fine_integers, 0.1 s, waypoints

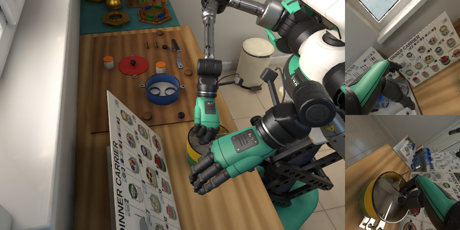R 460 96 109, 21 5 -98, 1 100 5, 0, tips 14 41 124, 23 54 125, 5 54 125, -10 43 56, -22 42 50. L 505 334 316, 0 0 -100, -100 0 0, 96, tips 15 12 123, 21 -106 124, 4 -106 125, -13 -107 122, -28 -104 102. Base. Camera 669 597 802, -14 -66 -74, -98 18 2
45970,9621,10899,154,29268,694,0,1391,4091,12432,2265,5367,12497,477,5363,12484,-997,4335,5572,-2184,4158,5040,50450,33387,31553,22213,-22208,2,9600,1508,1204,12307,2108,-10567,12423,401,-10620,12530,-1251,-10690,12154,-2811,-10437,10222,0,0,0

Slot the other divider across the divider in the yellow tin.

45765,9926,10809,186,29310,658,0,1569,5928,11700,2112,4509,12159,494,4302,11894,-1028,4274,5595,-2076,3980,5186,50472,33406,31522,22217,-22212,-4,9600,1508,1204,12307,2108,-10567,12423,401,-10620,12530,-1251,-10690,12154,-2811,-10437,10222,48,-12,-1
